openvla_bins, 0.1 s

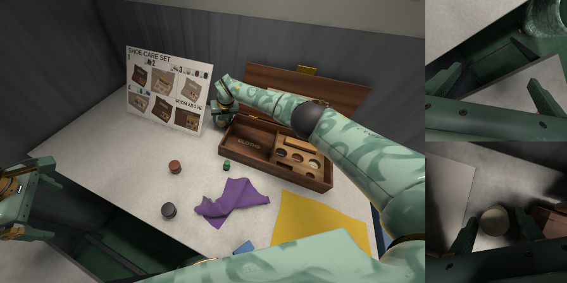R 45 -104 736, -3 40 92, 100 -7 6, 62. L -390 164 377, 0 61 79, 39 73 -56, 110. Base. Head -12 52. Camera 1348, 0 -61 -79

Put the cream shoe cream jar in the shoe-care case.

128 129 128 128 129 129 51 128 128 128 128 128 128 255 128 128 128 128 128
